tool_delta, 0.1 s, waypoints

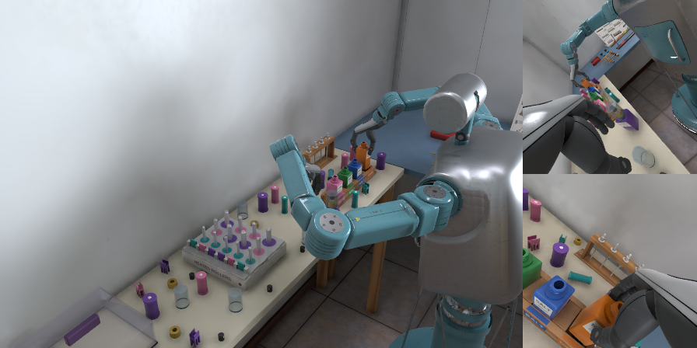R 377 872 1657, 2 99 -15, -79 11 60, 39, tips 16 19 124, 21 73 126, 4 73 125. L 125 786 1209, 0 100 0, -60 0 -80, 52, tips 15 -14 125, 21 -81 126, 4 -80 126. Base. Camera 1784, -1 50 86, 100 2 0

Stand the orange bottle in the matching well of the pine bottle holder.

R503499506496496500486t501520496i500489498m500493498 L500500500500500500501t500500500i500500500m500500500 B500501500
